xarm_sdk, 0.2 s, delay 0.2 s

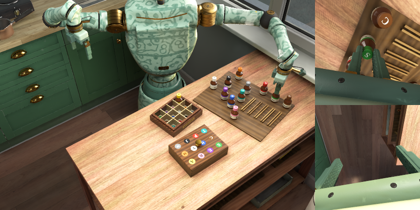R 362 -392 329, -1 1 -100, 74 67 0, 110. L 471 545 84, -1 0 -100, 82 -58 0, 21. Base. Camera 1656 -99 1237, -71 2 -71, 7 100 -4
right.set_servo_cartesian([362.0, -392.4, 329.2, -179.9, -0.5, 132.0])
right.set_gripper_position(850)
left.set_servo_cartesian([470.8, 545.4, 83.9, -179.7, 0.4, 54.7])
left.set_gripper_position(161)
base.move(0.0, 0.0, 0.0)

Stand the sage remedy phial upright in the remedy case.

right.set_servo_cartesian([362.1, -392.6, 329.2, -179.9, -0.5, 132.0])
left.set_servo_cartesian([470.0, 546.2, 98.3, -179.8, 0.3, 54.7])
left.set_gripper_position(91)
base.move(0.1, -0.1, 0.0)
